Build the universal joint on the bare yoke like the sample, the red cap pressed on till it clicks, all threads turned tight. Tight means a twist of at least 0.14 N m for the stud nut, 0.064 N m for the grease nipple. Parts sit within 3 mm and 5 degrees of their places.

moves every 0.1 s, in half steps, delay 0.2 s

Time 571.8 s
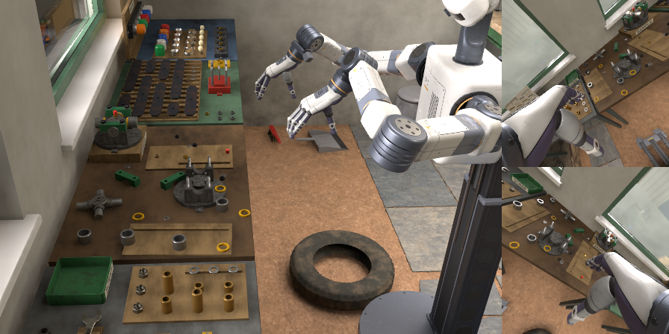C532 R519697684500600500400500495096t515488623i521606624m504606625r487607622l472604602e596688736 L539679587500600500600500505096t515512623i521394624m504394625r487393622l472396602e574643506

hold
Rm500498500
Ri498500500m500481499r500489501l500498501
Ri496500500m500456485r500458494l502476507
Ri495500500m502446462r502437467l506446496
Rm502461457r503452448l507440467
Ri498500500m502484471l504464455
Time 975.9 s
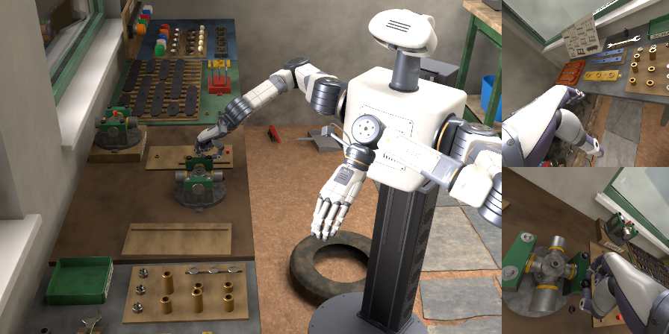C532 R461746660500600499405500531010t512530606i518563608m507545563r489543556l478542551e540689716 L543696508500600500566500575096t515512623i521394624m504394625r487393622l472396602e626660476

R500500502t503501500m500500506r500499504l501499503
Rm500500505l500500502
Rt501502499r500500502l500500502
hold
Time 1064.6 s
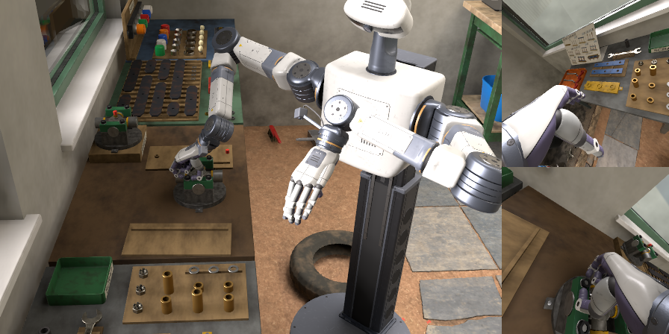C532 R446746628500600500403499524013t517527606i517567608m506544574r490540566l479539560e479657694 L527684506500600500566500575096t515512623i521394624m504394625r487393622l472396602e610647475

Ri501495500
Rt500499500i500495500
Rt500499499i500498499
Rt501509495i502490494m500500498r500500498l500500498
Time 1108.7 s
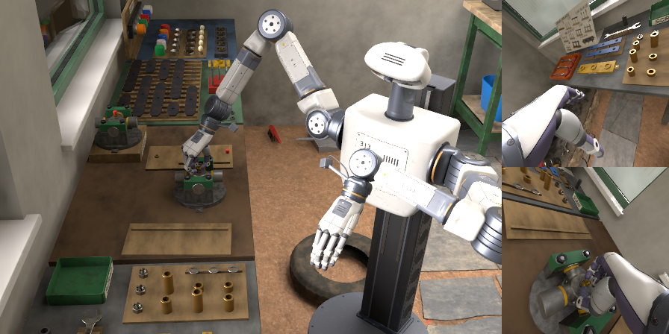C532 R453748643500600500426500432006t517532607i518562608m506543575r490540566l479539559e516636679 L544717507500600500566500575096t515512623i521394624m504394625r487393622l472396602e627681476

Rt500498500i500495500
Rt500503499i500497498m500500499
Rt501510496i502492494m500500497r500500498l500500498
Rt502516492i503487490m500500497r500500497
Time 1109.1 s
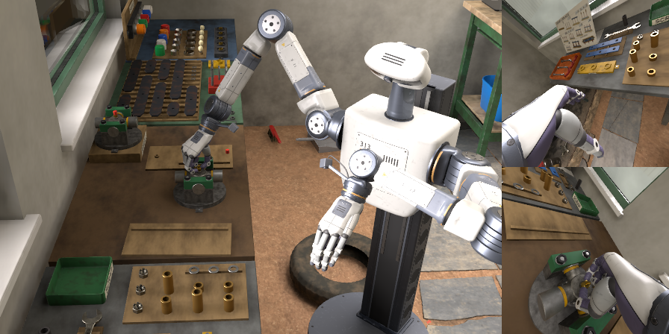C532 R453748643500600500427500432006t518529607i518557609m506543574r490540566l479539559e516636679 L544717507500600500566500575096t515512623i521394624m504394625r487393622l472396602e627681476

Rt501515492i503484489m500500497r500500497l501500497
Rt501516492i503482489m500500497r500500497
Rm500500497r500500497l501501498
Rt501516491i503482488m500500497r500500497l500501498
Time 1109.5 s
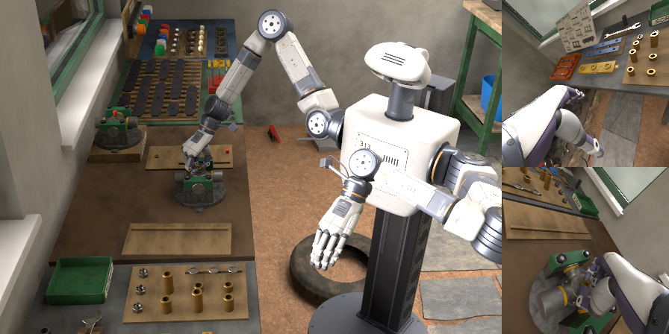C532 R453748643500600500426500432004t518532606i519558609m506543571r490540563l479539556e516636679 L544717507500600500566500575096t515512623i521394624m504394625r487393622l472396602e627681476

Rm500500497r500500497l500500498
R500502500500504500500m500500497l500500498
R500500498500522500500m500500497r500501497l500501498
R500500500500542500500
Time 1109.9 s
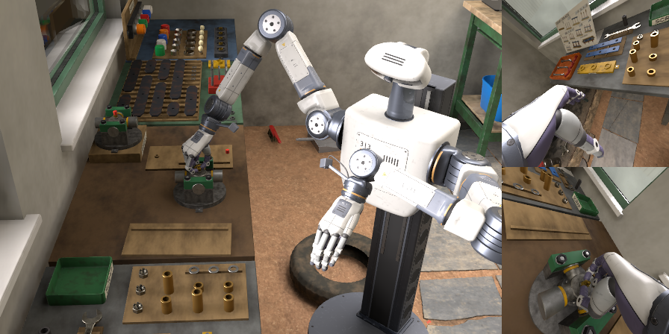C532 R453748643500600500426500432004t518532607i519558609m507543567r490540559l479540554e516636679 L544717507500600500566500575096t515512623i521394624m504394625r487393622l472396602e627681476

R500500500500552498500m500501498l500501498
R500500500500554498500r499501499
R500500500500554500500
R500502500500554500500
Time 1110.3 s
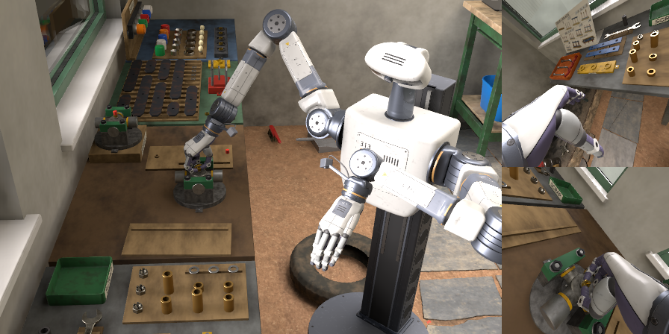C532 R454748643500600499409500458004t515533607i519558609m507544564r490541557l478541551e520638685 L544717507500600500566500575096t515512623i521394624m504394625r487393622l472396602e627681476

R500502500500554500500t505516490m500501499r500502499
R500500500502552498500
R500500500502534498500
hold
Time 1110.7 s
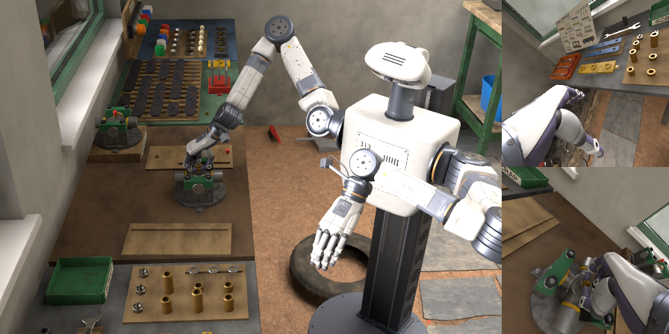C532 R454748643499600499400499495004t513533607i519558609m506545563r490543556l478542551e521647693 L544717507500600500566500575096t515512623i521394624m504394625r487393622l472396602e627681476

Rt510516490
hold
Rt508513494i502486492
R500502502500502500500t503504498i500495498
Rt500499500i501501500
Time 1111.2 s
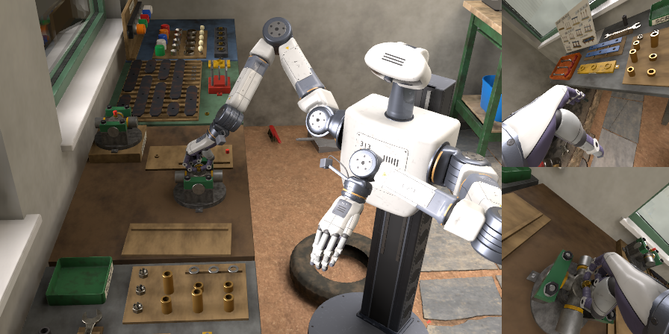C532 R454748643500600500400500505004t512533607i520558609m506545562r490543556l478542551e519648694 L544717507500600500566500575096t515512623i521394624m504394625r487393622l472396602e627681476

Rt500497501i501503500
Rt500494501i500505500
Rt503494499i499508499m500499505r500498504l500499504
Rt505499499m500498507l500499503
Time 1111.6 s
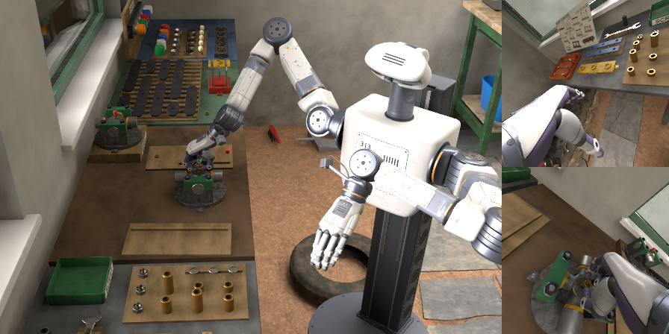C532 R454748643500600500400500505006t511532607i519559609m506545562r490543556l478542551e519648694 L544717507500600500566500575096t515512623i521394624m504394625r487393622l472396602e627681476

Ri499502499m500498507r500498506l501498505
Rt503502500m500500506l500500503
Rm500500505r500500504l500500503
Ri500499500r500500502l500500502
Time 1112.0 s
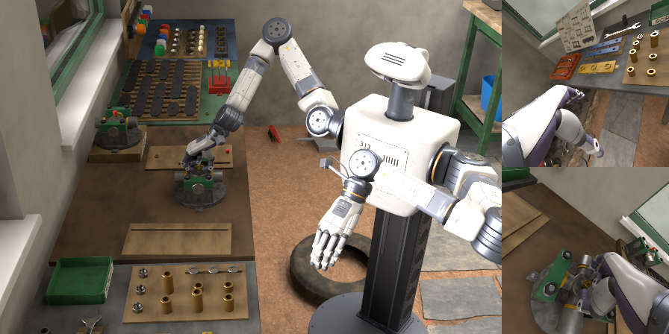C532 R454748643500600500400500506012t515528607i518567608m506543569r490541560l478540555e519649694 L544717507500600500566500575096t515512623i521394624m504394625r487393622l472396602e627681476

Rt501500499r500500502
Rr500500502l501500501
Rl501500501
Rr500499501
Rl500499501
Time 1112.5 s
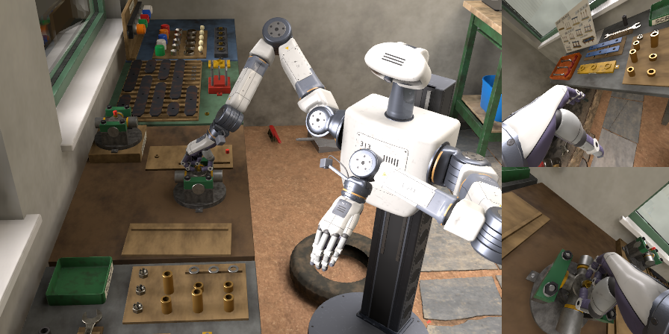C532 R454748643500600500400500506011t517529606i518565608m506543574r490541565l479540559e519649694 L544717507500600500566500575096t515512623i521394624m504394625r487393622l472396602e627681476

R500500498
hold
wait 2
R500500502500468500500m500501500
R500500506500436500500
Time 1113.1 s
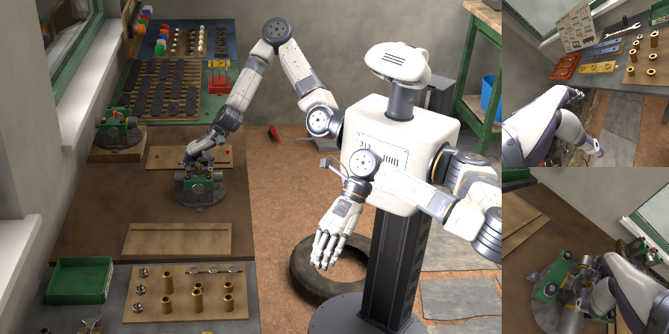C532 R454748643500600500400500506011t517529606i518565608m506543574r490540566l478539559e519649694 L544717507500600500566500575096t515512623i521394624m504394625r487393622l472396602e627681476

R500500506500422500500
R498500502500426500500
R498500500500452500500
hold
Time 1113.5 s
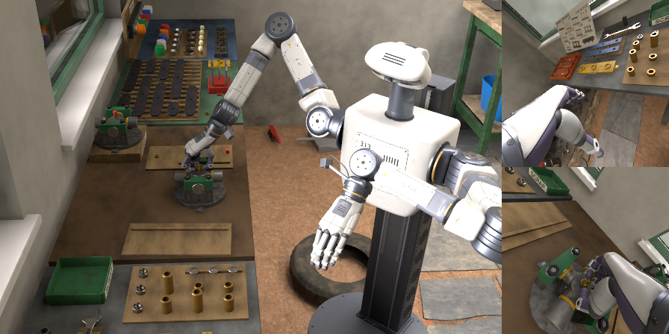C532 R454748644500600500407500462011t517529606i518565608m506544574r490540566l478539559e522643690 L545717507500600500566500575096t515512623i521394624m504394625r487393622l472396602e627681476

hold
R502498500
Rt500505500i500495500
hold
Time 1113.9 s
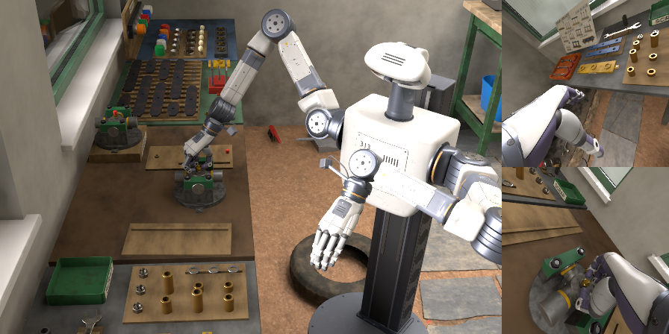C532 R453748644500600500414500450011t517529606i518565608m506544574r490540566l478539559e519637683 L544717507500600500566500575096t515512623i521394624m504394625r487393622l472396602e627681476

Ri500495500
Rt500501500i501495500
Rt500497500i500495500
Rt500500499i500497498
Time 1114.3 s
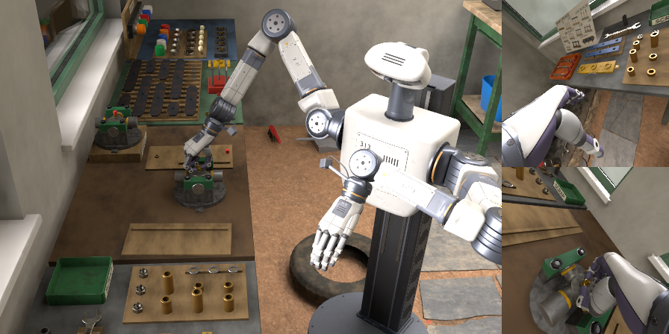C532 R454748644500600500414500450005t517533606i518560608m507544574r490540566l478539559e519637683 L544717507500600500566500575096t515512623i521394624m504394625r487393622l472396602e627681476

Rt501508496i502492495m500500498r500501498l501501498
Rt502514493i503487491m500500497r500500497
Rt502515493i503485491m500500497r500500497l501500497
Rt502516492i503483490m500500497r500500497l500500498
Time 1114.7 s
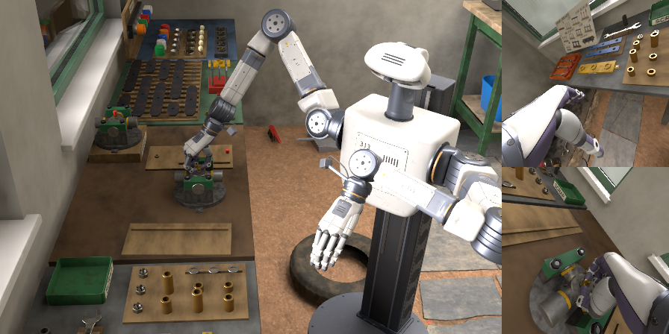C532 R453748644500600500414500450003t518533606i519558608m507544573r490540565l479539558e519637683 L544717507500600500566500575096t515512623i521394624m504394625r487393622l472396602e627681476

Rm500500497r500500497l500500498
Rm500500497r500500497l500500498
Rm500500497r500500497l501501498
R500502500500502500500
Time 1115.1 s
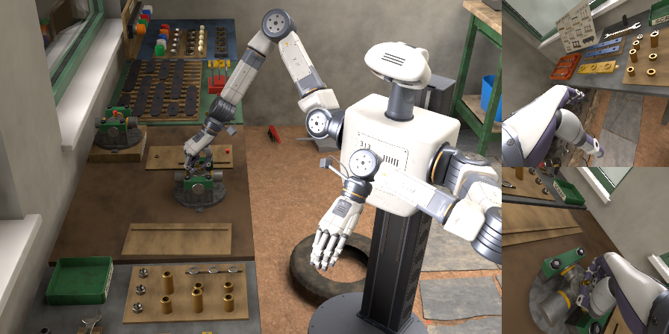C532 R453748644500600500414500450003t518533606i519558608m507544569r490540561l479540555e519637683 L544717507500600500566500575096t515512623i521394624m504394625r487393622l472396602e627681476

R502502500500514500500m500500497r500501497l500501498
R502502500500526500500e513524535
R502502500500532500500m500500497l500501498
R502502500500534500500
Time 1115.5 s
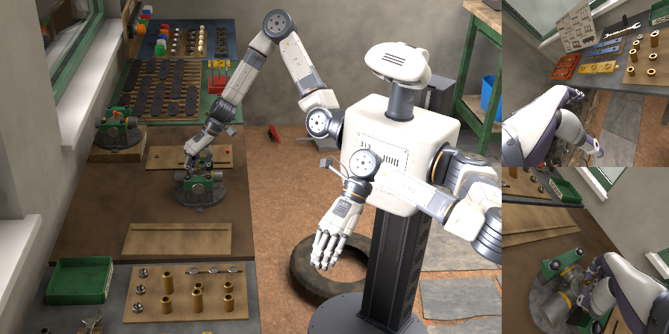C532 R453748644500600500410500456003t517534606i519558608m507544565r490541558l479541553e520638685 L544717507500600500566500575096t515512623i521394624m504394625r487393622l472396602e627681476

R500502502500534500500m500501499r499501499l500501499
R500502502500534500500
R500502502500536500500
R500502502500534498500t506516490r500502499
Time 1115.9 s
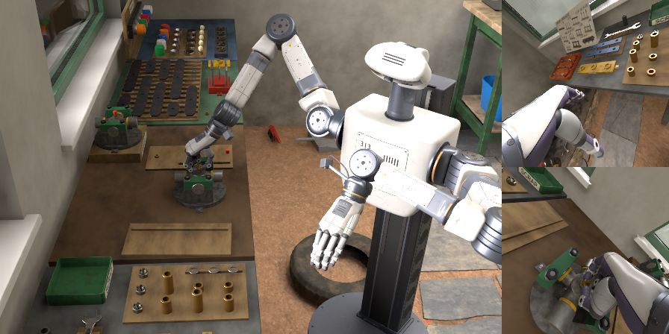C532 R454748644499600499402499478003t514534607i520558609m507545563r490541556l478542551e522645693 L544717507500600500566500575096t515512623i521394624m504394625r487393622l472396602e627681476

R500502504500522498500
hold
hold
hold
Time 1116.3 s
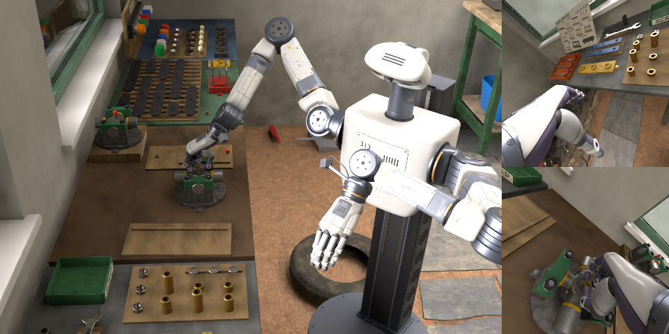C532 R454748643500600499400500496003t512534607i520558609m507545563r490543556l478542551e521648695 L544717507500600500566500575096t515512623i521394624m504394625r487393622l472396602e627681476

Rt505509496i501491495
R500502504502502500500t499500500i500499500
Rt500498500i500502500
Rt499495501i499505500
Rt501493501i499508499m500499503r500499502l500499501
Rt504497500i498506499m500499507r500496503l501498505
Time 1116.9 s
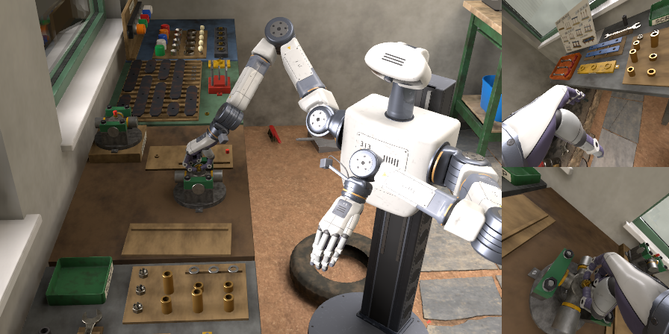C532 R454748644500600500400500497005t512532607i520560609m507545563r490543555l478542551e521649695 L544717507500600500566500575096t515512623i521394624m504394625r487393622l472396602e627681476

R500500500i498502499m500498507r500499505l500499503
Rt504501499m500500506r500499504l501498503
Rm500500504r500500506l501498503
Rm500500503
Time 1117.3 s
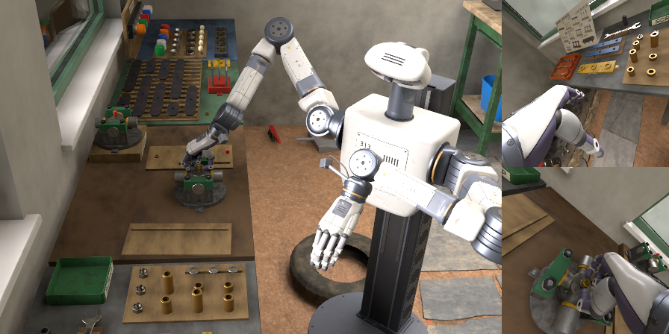C532 R454748644500600500400500497012t515528607i518566608m507543570r490541560l478540554e521649695 L544717507500600500566500575096t515512623i521394624m504394625r487393622l472396602e627681476

Rl500500502
Rr500500502l500500502
hold
R500496500l500500501
R500488500
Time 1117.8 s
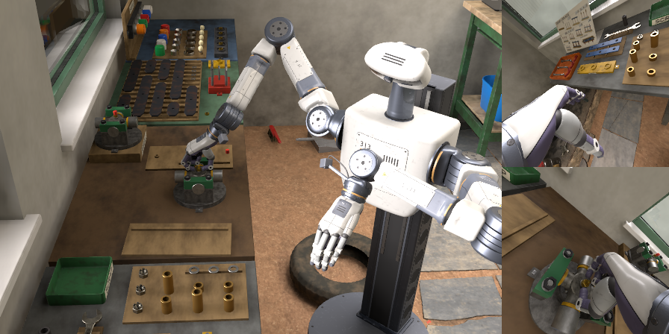C532 R454748644500600500400500497011t517528606i518566608m507543574r490540566l479538559e521649695 L544717507500600500566500575096t515512623i521394624m504394625r487393622l472396602e627681476

R502476506500504500500
R507466517500512500500
R513466533500526500500
R518472554500540500500e544486507
